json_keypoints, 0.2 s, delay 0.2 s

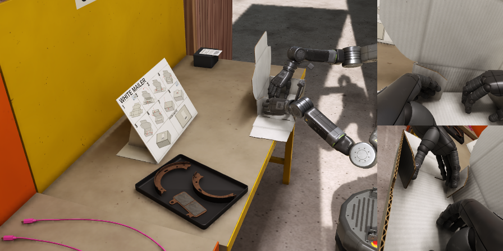R 607 -34 817, 1 0 -100, 47 88 1, 46, tips 15 18 124, 21 78 125, 4 81 125, -13 82 122, -27 83 109. L 596 83 843, 11 -81 -58, -99 -9 -6, 89, tips 15 5 125, 21 -99 125, 4 -99 125, -12 -100 122, -28 -99 105. Base. Camera 263 1812 1810, 35 -78 -52, -92 -39 -5
{"right": {"points": [606.0, -34.3, 937.0, 591.0, -63.0, 816.8, 622.2, -4.6, 817.2], "thumb": [15.2, 18.4, 123.6], "index": [20.7, 78.4, 125.1], "middle": [4.1, 80.8, 124.7], "ring": [-12.8, 82.0, 121.7], "little": [-27.5, 83.5, 109.1]}, "left": {"points": [582.9, 179.8, 912.7, 541.6, 77.7, 840.3, 650.1, 87.8, 846.5], "thumb": [15.3, 5.0, 124.8], "index": [21.2, -98.8, 125.2], "middle": [4.2, -99.4, 125.5], "ring": [-12.4, -99.9, 121.6], "little": [-28.1, -99.4, 105.0]}, "base": [0.0, 0.0, 0.000]}

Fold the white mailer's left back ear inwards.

{"right": {"points": [605.2, -35.4, 923.2, 588.0, -68.4, 803.6, 621.8, -4.8, 802.9], "thumb": [15.1, 13.6, 124.4], "index": [20.6, 79.7, 125.0], "middle": [4.1, 80.8, 124.8], "ring": [-12.8, 82.5, 121.7], "little": [-27.4, 84.0, 109.2]}, "left": {"points": [576.3, 267.6, 941.9, 545.8, 187.3, 849.0, 624.2, 181.0, 863.2], "thumb": [15.3, -11.0, 124.9], "index": [20.8, -85.0, 125.4], "middle": [4.2, -86.1, 125.5], "ring": [-12.3, -86.4, 121.6], "little": [-27.3, -84.9, 109.1]}, "base": [-0.1, 0.0, 0.000]}
